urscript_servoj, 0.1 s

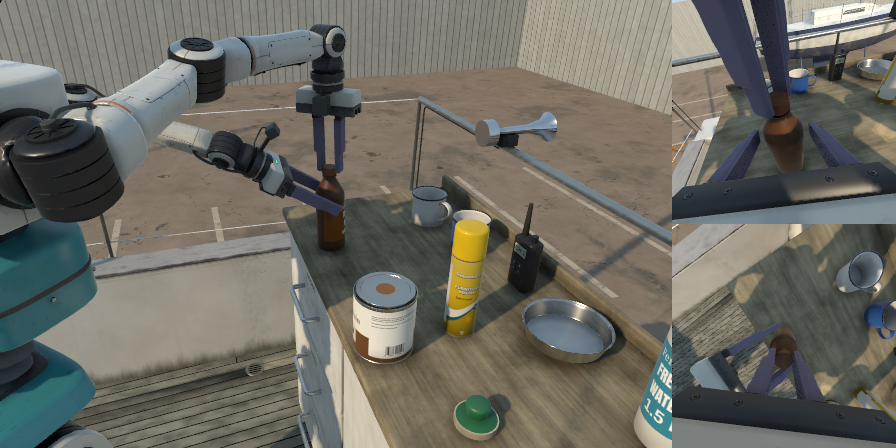R joints 100 -18 104 36 75 91 158, 640 -239 203, 0 -2 -100, 9 -100 2, 31. L joints 80 -9 -105 53 -127 20 -137, 637 -240 122, 55 -64 -53, -76 -65 -1, 90. Torso joints 379. Camera -264 -740 609, 78 42 -47, 47 -88 0
servoj([1.7432, -0.3134, 1.8160, 0.6297, 1.3021, 1.5847, 2.7544]) # right
rq_move(194) # right
servoj([1.3953, -0.1552, -1.8338, 0.9287, -2.2247, 0.3463, -2.3980]) # left
rq_move(76) # left
set_torso([0.379])

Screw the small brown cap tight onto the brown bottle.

servoj([1.7446, -0.3091, 1.8164, 0.6230, 1.3019, 1.5900, 2.7540]) # right
rq_move(206) # right
servoj([1.3787, -0.0290, -1.7718, 1.1471, -2.4160, 0.4460, -2.2517]) # left
